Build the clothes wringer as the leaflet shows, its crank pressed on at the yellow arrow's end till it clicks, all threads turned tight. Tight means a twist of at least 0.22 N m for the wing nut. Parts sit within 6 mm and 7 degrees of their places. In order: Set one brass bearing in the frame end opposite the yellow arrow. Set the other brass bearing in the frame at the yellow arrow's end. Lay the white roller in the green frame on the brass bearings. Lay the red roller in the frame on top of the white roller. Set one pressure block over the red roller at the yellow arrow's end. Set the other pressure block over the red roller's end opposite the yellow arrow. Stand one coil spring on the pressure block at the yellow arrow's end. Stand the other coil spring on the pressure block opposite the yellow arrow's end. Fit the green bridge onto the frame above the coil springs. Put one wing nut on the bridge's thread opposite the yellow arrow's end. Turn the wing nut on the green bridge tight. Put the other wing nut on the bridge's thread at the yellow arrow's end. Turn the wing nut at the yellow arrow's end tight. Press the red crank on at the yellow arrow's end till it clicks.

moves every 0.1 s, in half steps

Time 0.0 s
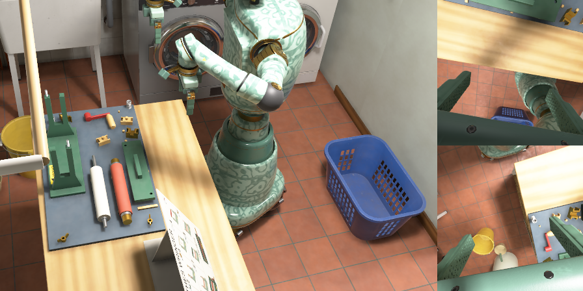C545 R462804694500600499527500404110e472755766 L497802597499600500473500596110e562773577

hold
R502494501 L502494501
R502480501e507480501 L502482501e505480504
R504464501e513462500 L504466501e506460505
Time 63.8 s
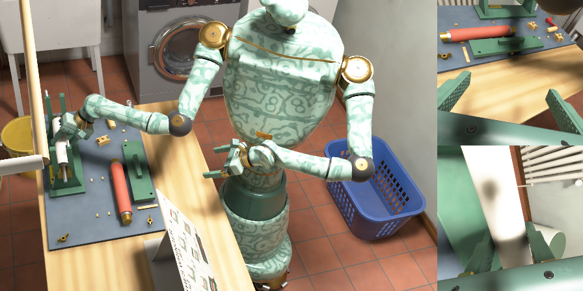C545 R388857587438577481427436477043e493814583 L520840564419553523527500596110e637806539

hold
hold
R502496500
hold
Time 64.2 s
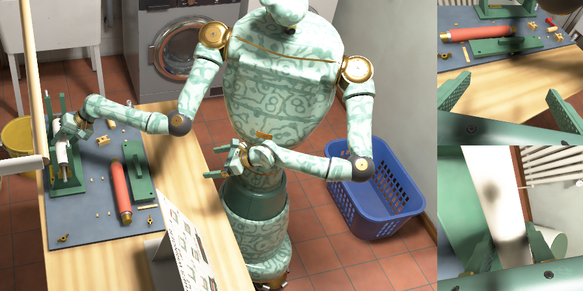C545 R388857586439577480427436478043e493814583 L521840564419553523527500596110e637806539

R502498502500500500523
hold
hold
hold
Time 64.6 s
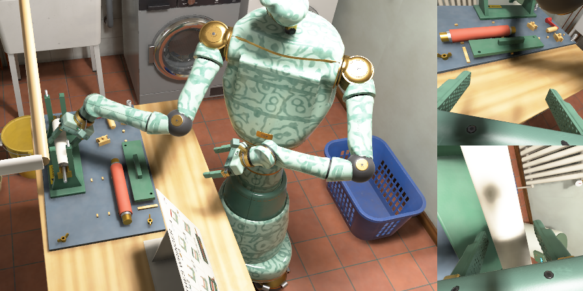C545 R388857587439576480427436478066e492814583 L521840564419553523527500596110e637806539

hold
hold
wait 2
R500500500
R507490504
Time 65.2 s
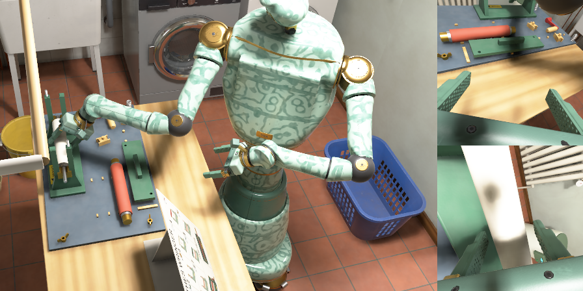C545 R388857587439577480427436478066e492814583 L521840564419553523527500596110e637806539

R525470509
R543450511504496501500
R558440508510488500500
R561450500523472499500
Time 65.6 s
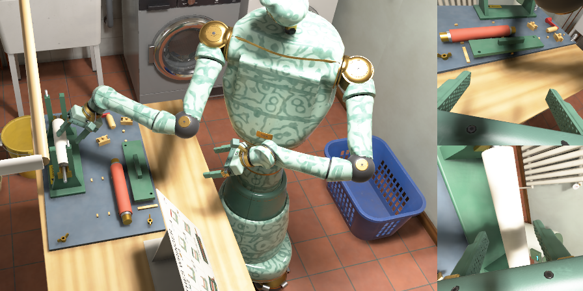C545 R397847588440577480428437471066e498811579 L521840564419553523527500596110e637806539

R556472487537456497500
R547492479543446499484
R542502474546440497500
R541506472544438497500e518522514
